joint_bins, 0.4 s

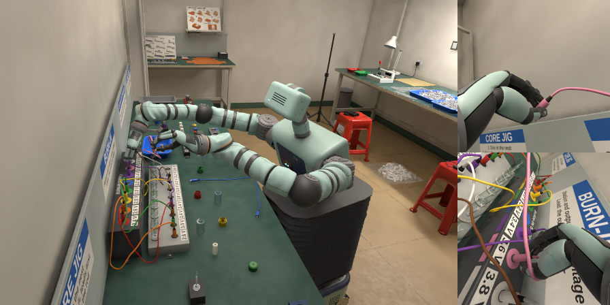R joints 110 60 -67 54 126 -71 -29, 782 -250 152, 31 -11 -95, 52 85 7, 20, tips 13 23 104, 20 55 105, 6 56 106. L joints 118 56 -70 96 27 -79 134, 755 84 354, 89 -26 -37, -44 -35 -83, 7, tips 14 -27 104, 20 -48 105, 8 -46 104. Torso joints 71. Base. Camera 946 884 747, -42 -79 -45, -89 45 5

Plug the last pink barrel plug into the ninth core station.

130 126 129 124 129 125 128 63 128 128 128 128 128 128 128 127 128 128 128 128 128 128 128 128 0 128 128 128 128 128 128 128 127 129 128 128 128 128
